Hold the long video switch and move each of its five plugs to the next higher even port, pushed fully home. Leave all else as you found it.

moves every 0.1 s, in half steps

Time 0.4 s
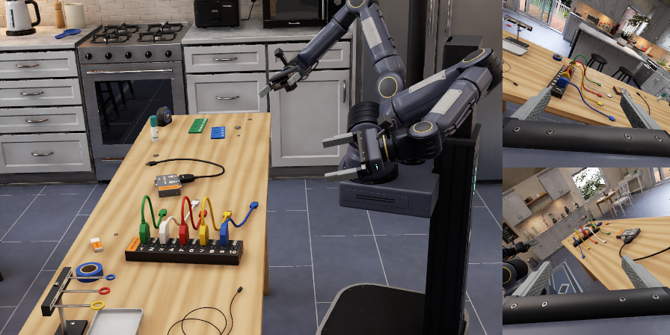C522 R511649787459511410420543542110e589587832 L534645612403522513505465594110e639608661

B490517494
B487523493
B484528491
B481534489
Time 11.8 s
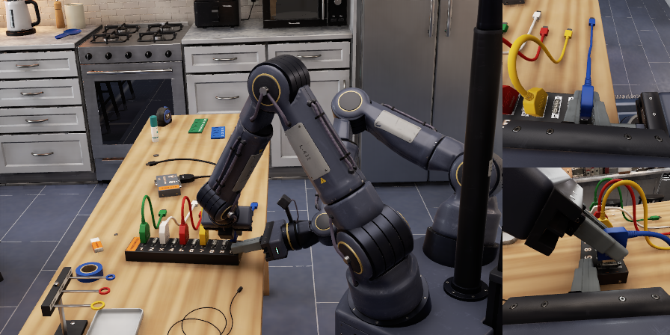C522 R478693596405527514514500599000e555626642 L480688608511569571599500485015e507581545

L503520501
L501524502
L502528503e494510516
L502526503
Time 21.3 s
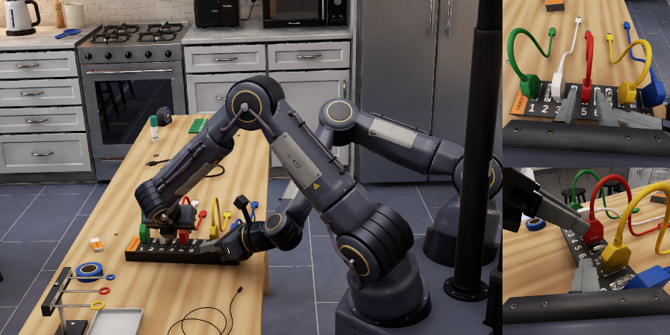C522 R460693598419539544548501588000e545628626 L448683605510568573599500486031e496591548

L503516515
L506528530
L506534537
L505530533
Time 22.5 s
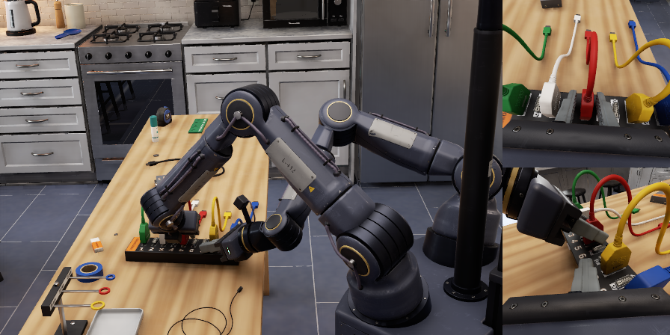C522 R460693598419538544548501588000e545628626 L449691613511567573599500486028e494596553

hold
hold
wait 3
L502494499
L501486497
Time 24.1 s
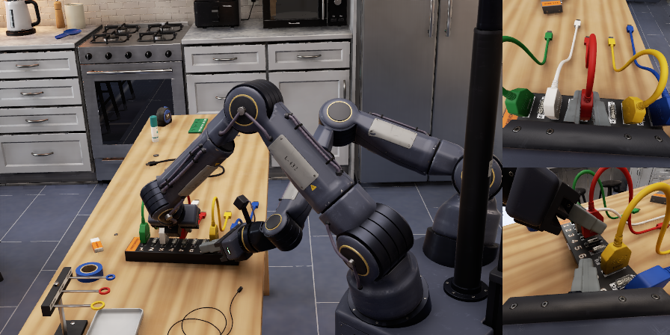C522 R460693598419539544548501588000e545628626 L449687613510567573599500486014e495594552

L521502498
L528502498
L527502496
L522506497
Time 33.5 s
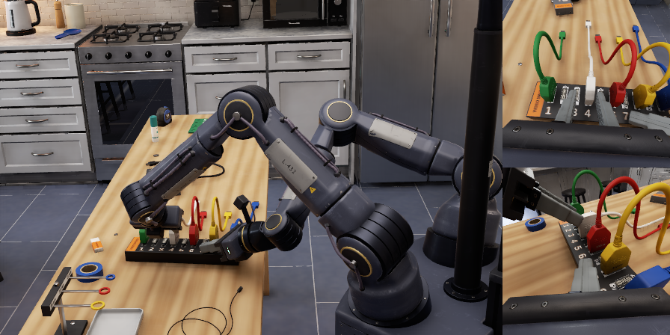C522 R460693598419539544548501588000e545628626 L439683606511566575599500486031e492596549

L446496498
L435500508
L437504511
L452504511
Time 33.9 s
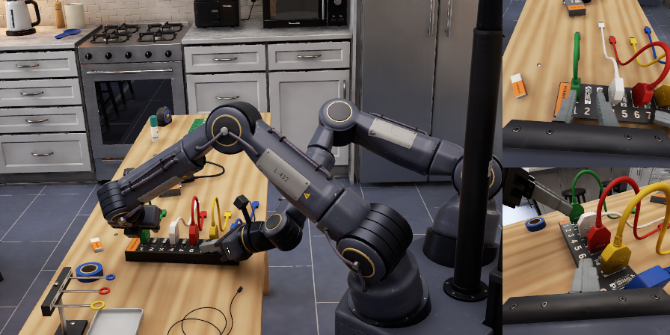C522 R460693598419539544548501588000e545628626 L428683607511566574599500485031e486603550

L470504509
L483504507
hold
hold
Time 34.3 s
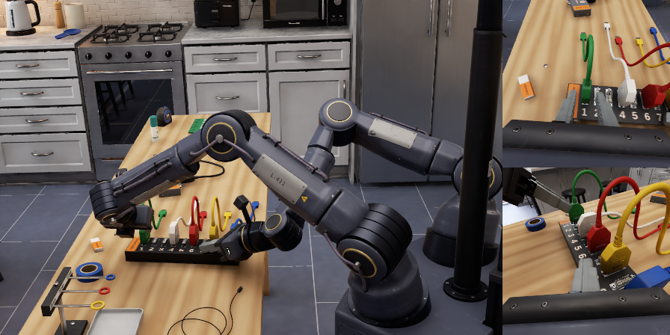C522 R460693598419539544548501588000e545628626 L423683608511566574599500486031e483607551

hold
hold
L501502502
L501500502
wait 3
L506516515
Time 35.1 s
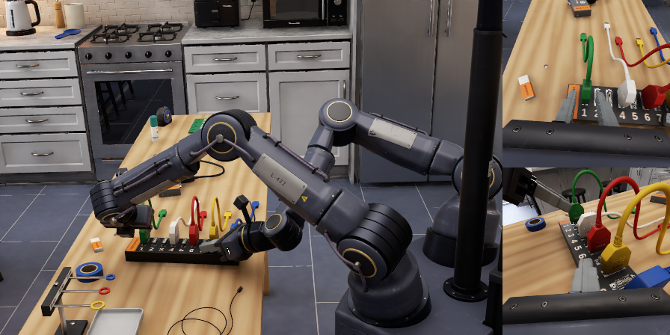C522 R460693598419539544548501588000e545628626 L423683608511566575599500486031e483607551

L507530529
L509536538e500518524
L505528533e500516522
L505522525e503510515
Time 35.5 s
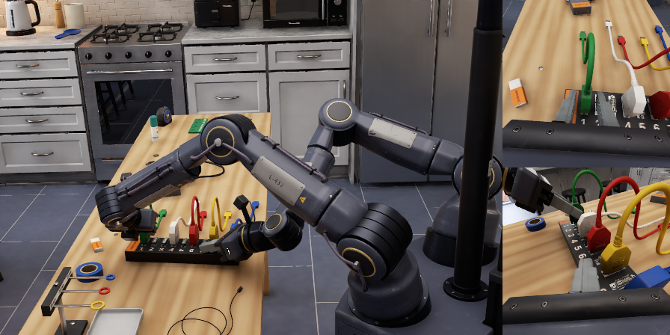C522 R460693598419539544548501588000e545628626 L424689615511566574599500486031e483611555

L504514517e501506509
L503508508e502500503
Le503496501
hold
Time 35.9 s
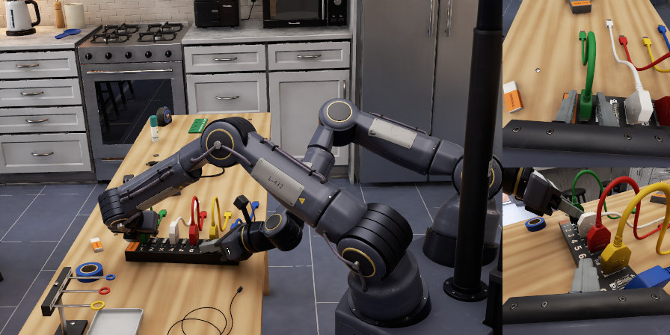C522 R460693598419539544548501588000e545628626 L424691617511566575599500486031e483613556

L500500500501500502470
hold
hold
hold
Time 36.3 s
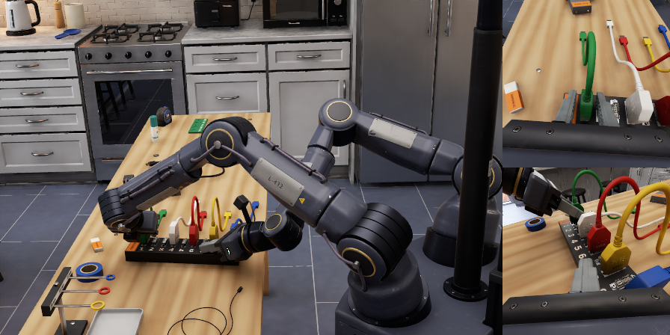C522 R460693598419539544548501588000e545628626 L424691617510566575599501486025e483613556

hold
hold
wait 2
L502494499
L502486496
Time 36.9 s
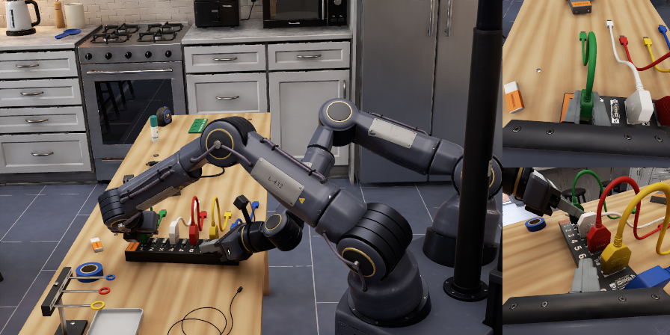C522 R460693598419539544548501588000e545628626 L424691617510566575599501486015e483612556

L503478498
L503472501
L504476502502500499500
L502490499
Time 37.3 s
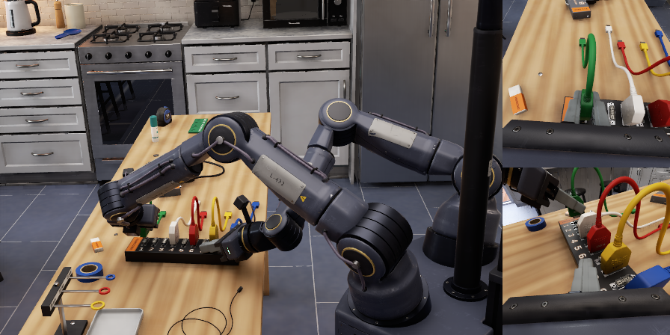C522 R460693598419539544548501588000e545628626 L425687617510566575599500486015e484610556

hold
hold
hold
hold
L513502498
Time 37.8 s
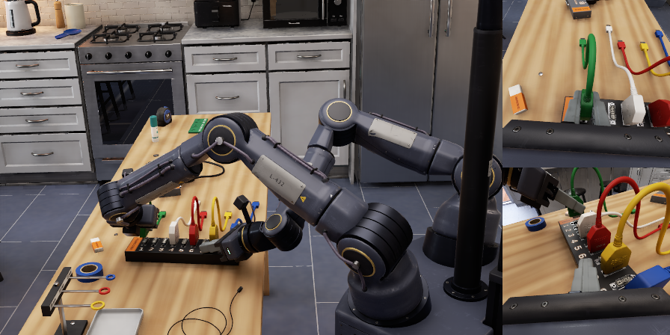C522 R460693598419539544548501588000e545628626 L424687617510565575599500486015e484610556

L525502498
L529500497
L528502498
L519506499
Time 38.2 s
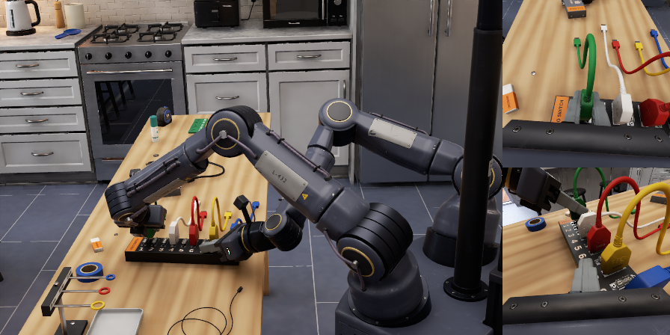C522 R460693598419539544548501588000e545628626 L429687616510565575599500486015e486606555

L511510498
L504516499
L502520499
L501524502
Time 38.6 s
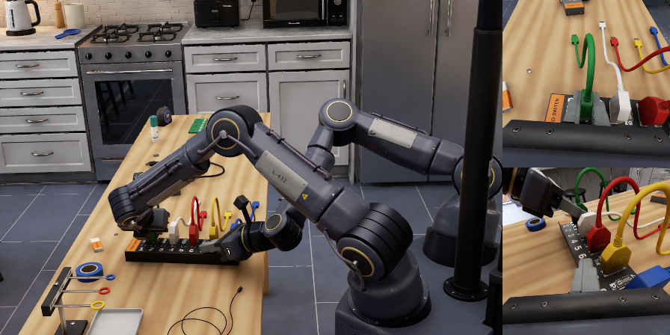C522 R460693598419539544548501588000e545628626 L430689616510565575599500486015e486607555

L502528503
L503528505
hold
hold
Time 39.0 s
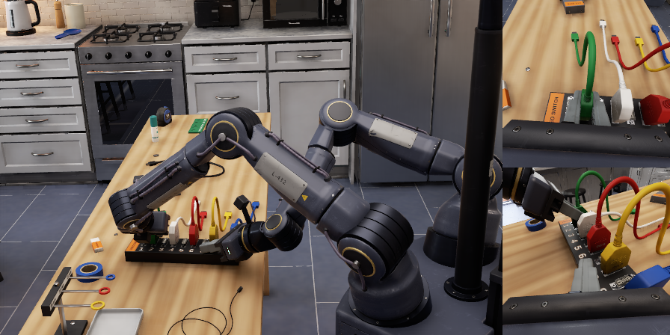C522 R460693598419538544548501588000e545628626 L430691616510565575599501486015e485608555

hold
L502510503
L503504501500500500516
L503502501
hold
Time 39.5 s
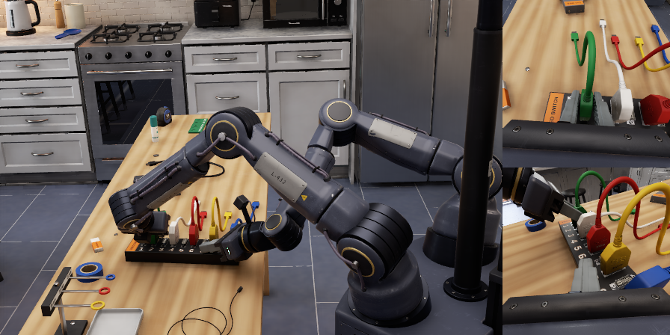C522 R460693598419538544548501588000e545628626 L431691616510565575599501486028e485608555

hold
R507530500 L501498497
R507512500 L500488486e506488498
R509492499 L497476471
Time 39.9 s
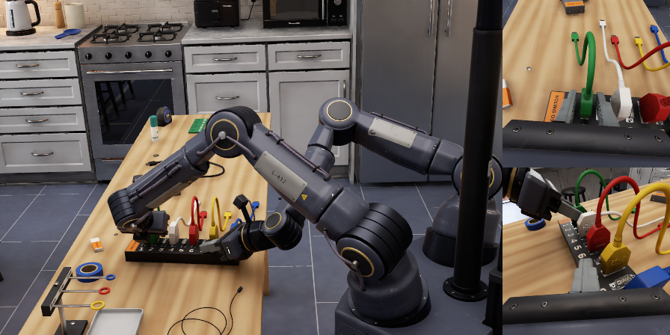C522 R460693598419541543547500588000e545627626 L430690614510565575599501486031e486607555

R517472486 L497462456
R526452470499500498540 L496452445500500500530
R541448450500500500540 L494444438
R547448444500500500540 L494442441
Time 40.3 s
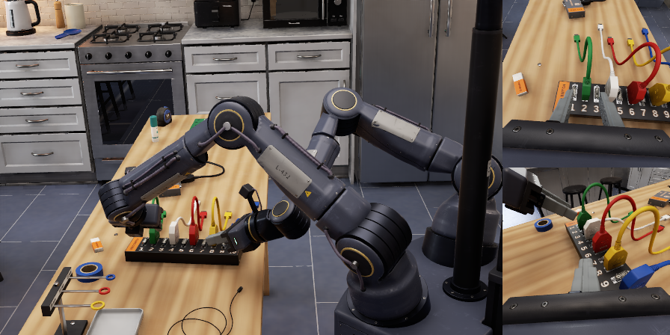C522 R466684591420542543547500588000e547621624 L428679603510565575599501486048e488600549

R543456446500500500540 L495446450
R533472460500500500540 L499456462
R519488478500500500539 L499476481
L501494494
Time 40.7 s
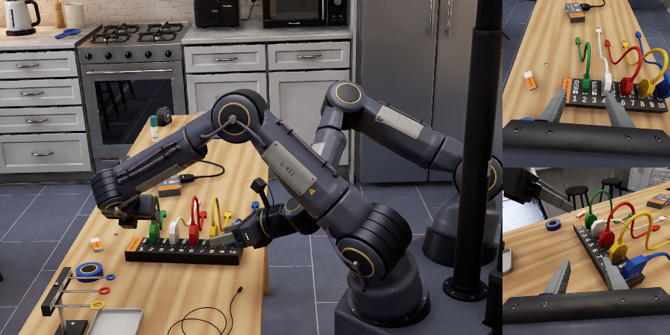C522 R472678584420542543547500588056e547616621 L428671596510565575599500486061e489595544

hold
hold
hold
hold
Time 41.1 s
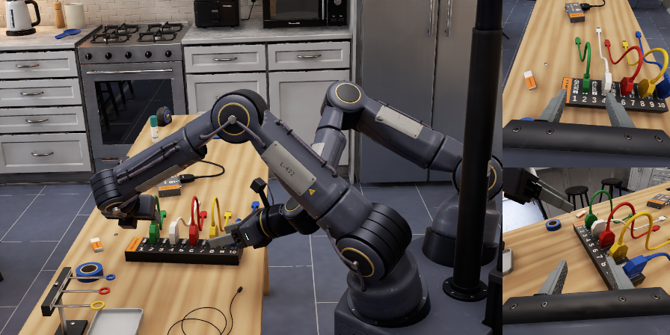C522 R471678584420542543547500588059e547616620 L428672596510565575599500486061e489596544

hold
hold
hold
hold
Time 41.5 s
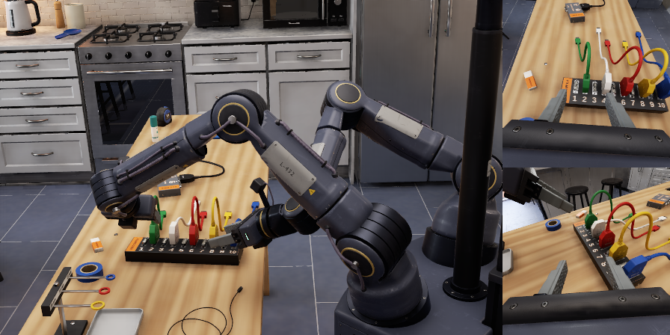C522 R471678584420542543547500588059e547616620 L428672596510565575599500486061e489596544

done
